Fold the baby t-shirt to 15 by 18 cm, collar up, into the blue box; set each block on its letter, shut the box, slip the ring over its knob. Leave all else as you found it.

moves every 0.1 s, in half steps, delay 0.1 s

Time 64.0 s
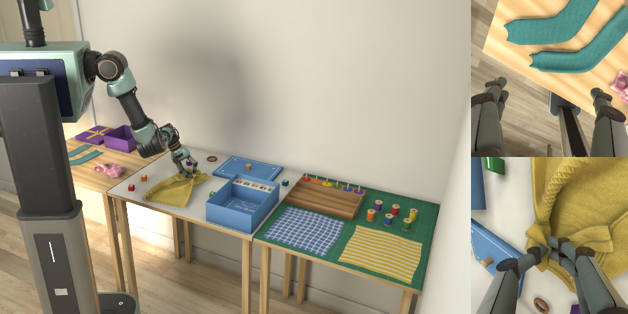C525 R454739703547588495412547509000t500490645i512504646m488504646e423666629 L273712740500600500600500504126t500575645i512426647m488426647e276661660

Rt500489501i500515501m500514501
Rt500490502i500512501
Rt500497501i500505501m500504501
Ri500501500
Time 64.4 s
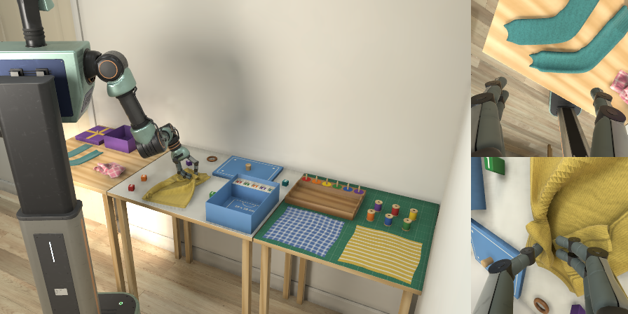C525 R454739703547588495412547509021t500480645i512519647m488518646e423666629 L273712740500600500600500504126t500575645i512426647m488426647e276661660

Ri500499500
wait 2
R492486501t500494500i500506500m500506500
R486472503t500493500i500507500m500507500
R480462498501500502500
R483460489502500506500
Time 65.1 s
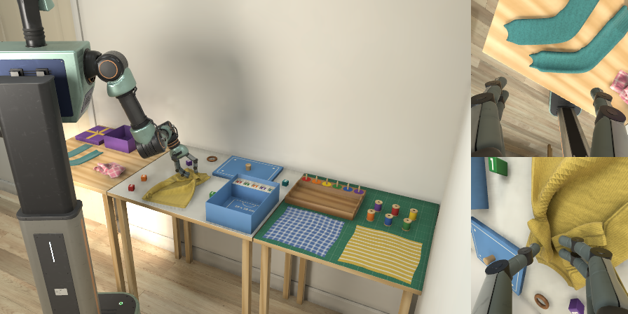C525 R452736704546588495412547509031t500475646i512523647m488523647e423666629 L273712740500600500600500504126t500575645i512426647m488426647e276661660

R489464470503502514500
R495472451503504520500
R499476432504504522500
R501480419504502524500
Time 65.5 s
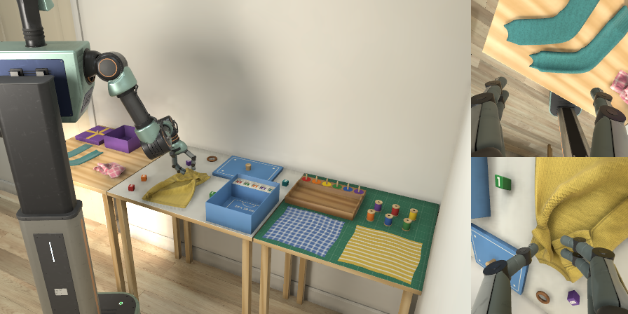C525 R449729697537593496408537511034t500474646i512525647m488525647e430664622 L273712740500600500600500504126t500575645i512426647m488426647e276661660

R501484413504502524500
R498488411504502524500
R495494419504502522500
R492498422502502518500
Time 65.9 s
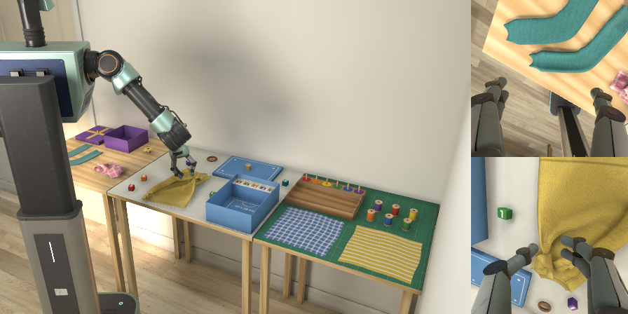C525 R449727680522598499403522513034t500474646i512525647m488525647e450648608 L273712740500600500600500504126t500575645i512426647m488426647e276661660

R490504425502502516500
R490508429501502515500
R492514429501502515500
R490520431500502513500
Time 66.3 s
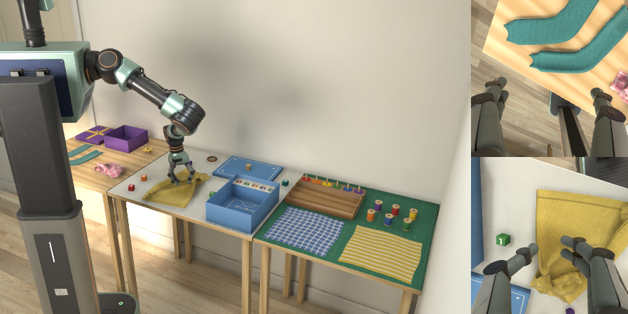C525 R447728665510599499402510514034t500474646i512525647m488525647e463628603 L273712740500600500600500504126t500575645i512426647m488426647e276661661

R491524433500502513500
R489526438501502510500
R491520452501500508500
R492516465500500506500
